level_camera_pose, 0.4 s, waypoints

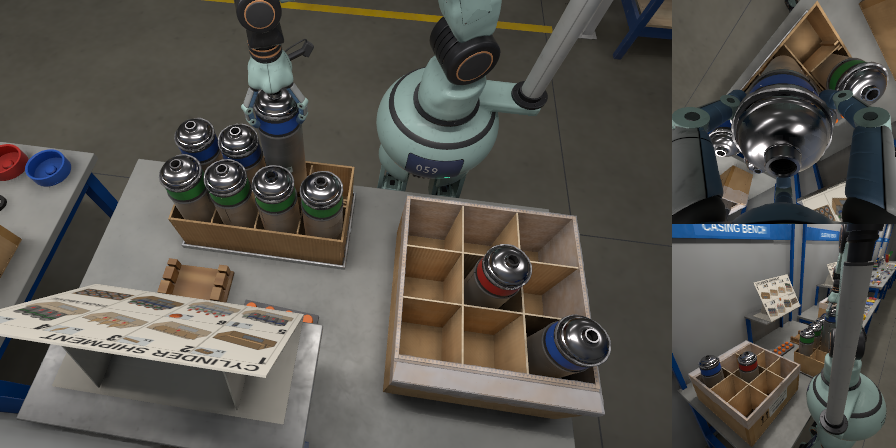R -127 674 639, 1 100 0, 12 0 -99, 90, tips 0 -54 147, 46 25 147, -46 26 147. Base. Camera 1083, 0 88 47, 100 0 0
R468669410501600500512500401090t500500500i500500500m500500500 B500500500

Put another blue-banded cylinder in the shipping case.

R468688410501600500512500401075t500520498i469484493m530484493
